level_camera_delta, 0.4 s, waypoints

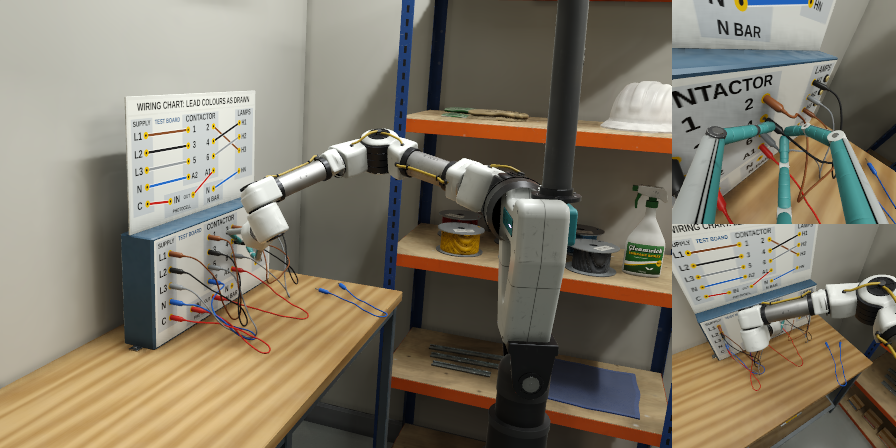R -221 493 1728, -28 41 87, 94 29 16, 12, tips 0 -22 200, 6 3 199, -7 4 198. Base. Camera 1525, 1 24 97, 100 -5 0

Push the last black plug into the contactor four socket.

R483500505500500500488t500500500i493495497m508495497 B500500500
